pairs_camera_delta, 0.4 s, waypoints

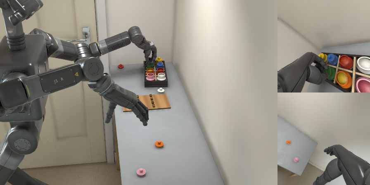R -41 86 1163, 1 85 53, 100 -4 6, 96, tips 15 -12 123, 21 106 124, 4 106 125, -13 107 122, -28 104 102. L 64 -174 2056, -1 84 55, -70 38 -61, 7, tips 15 -35 124, 24 -57 125, 7 -58 126, -10 -43 56, -22 -42 51. Base. Camera 1030, -1 -85 -53

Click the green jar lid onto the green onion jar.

R: position x=+0 y=+0 z=+0 | L: position x=-1 y=-16 z=-10 rotation rx=+0.1 ry=+0.0 rz=+0.0 grip=+8 thumb thumb_x=+0 thumb_y=+3 thumb_z=+0 index index_x=+0 index_y=-4 index_z=+0 middle middle_x=+0 middle_y=-4 middle_z=+0 ring ring_x=+0 ring_y=+1 ring_z=+2 little little_x=+0 little_y=+1 little_z=+2 | base forward=+0 left=+0 turn_left=+0.0
